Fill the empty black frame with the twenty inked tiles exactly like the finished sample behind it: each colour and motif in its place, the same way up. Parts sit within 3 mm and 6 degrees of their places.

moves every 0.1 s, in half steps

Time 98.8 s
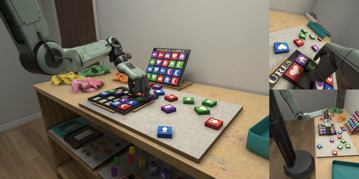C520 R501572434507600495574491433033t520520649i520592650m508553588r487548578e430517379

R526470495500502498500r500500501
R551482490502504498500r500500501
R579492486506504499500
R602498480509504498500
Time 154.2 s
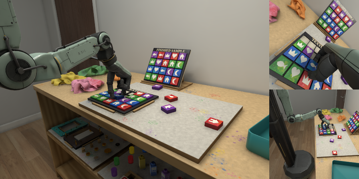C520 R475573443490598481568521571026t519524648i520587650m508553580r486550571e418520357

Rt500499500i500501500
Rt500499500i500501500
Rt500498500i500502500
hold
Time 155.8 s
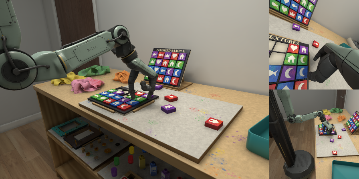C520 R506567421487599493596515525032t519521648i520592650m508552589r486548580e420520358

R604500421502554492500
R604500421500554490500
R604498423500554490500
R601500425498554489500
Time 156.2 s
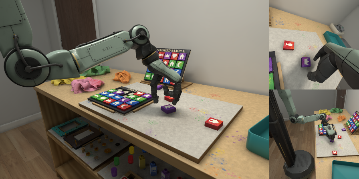C520 R529567404490600500598509484032t519521648i520592650m508552589r486548580e428520363

R601500425498554491500
R601500425498554491500
R601500425496554491500
R594502430496550491500
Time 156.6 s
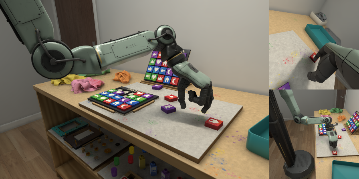C520 R551568388496600502584504446032t519521648i520592650m508552589r486548580e444516367

R584504438496546491500
R560506455495534493500
R536504475497520495500
R517502489
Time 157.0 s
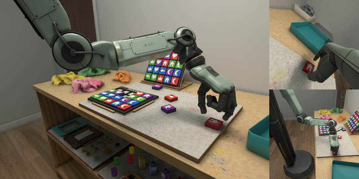C520 R563569379500600501571501429032t519521648i520592650m508552589r486548580e456512370

R504500499498502498500
hold
hold
hold
hold
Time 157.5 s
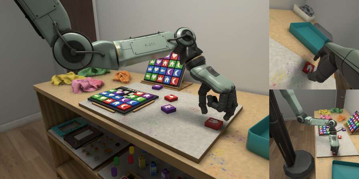C520 R563569379500600500570500429032t519521648i520592650m508552589r486548580e457512370

R500514500
R500528500
R500532500
R500528502t501501500i500499500
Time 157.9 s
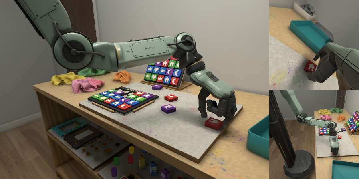C520 R563574379500600500570500429032t519521648i520592650m508552589r486548580e457512370

R500518502t501505500i500496500
R500508500
Ri500496500
Rt500503500i500496500
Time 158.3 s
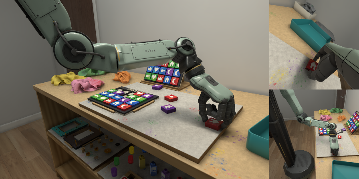C520 R563577379500600500570500429025t520525648i520587650m508552589r486548580e457511370

Rt500501500i500497500r500500499
Rt500503500i501496500m500500497r500500497
R500488500m500500496r500500496
R498476502t500505499i500495499m500500496
R495464503t500506499m500500496r500500497
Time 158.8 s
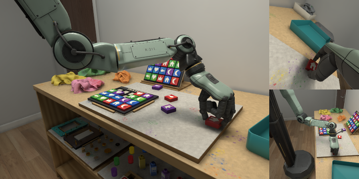C520 R563574379500600500570500429025t520525649i520586650m508552585r486548576e457512370

R490458510500494502500m500500496r500500497
R472468527501482504500r500501497
R449484547501470504500m500501497
R429494567501458504500
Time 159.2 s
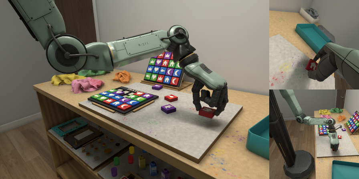C520 R557567385498600500579502439024t520526648i519586650m508553581r486549573e451514369

R416498579503450507500r500501499
R411500584502448509500
R408502587500446508500
R408502587500444508500
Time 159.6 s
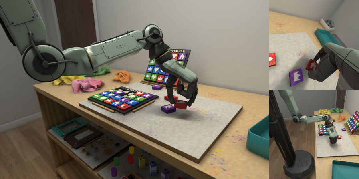C520 R537567403494600499596506473025t520526648i519586650m508553580r486550572e436518367

R408502587500444510500
R410502590500446510500
R410502590500446510500
R408500589498446508500
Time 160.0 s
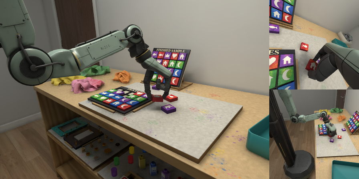C520 R517567422489599493598512514025t520526648i519586650m508553580r486550572e427520364

R408500589498444508500
R408502591498444510500
R408502587496446509500
R414504580496450507500
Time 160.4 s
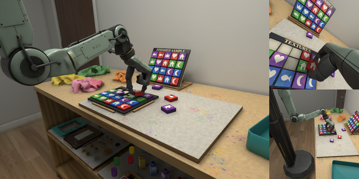C520 R496567441489598485583517552025t520526648i519586650m508553580r486550572e425520365

R426506571497458505500
R451504549499470504500
R472502529499482504500
R487502512
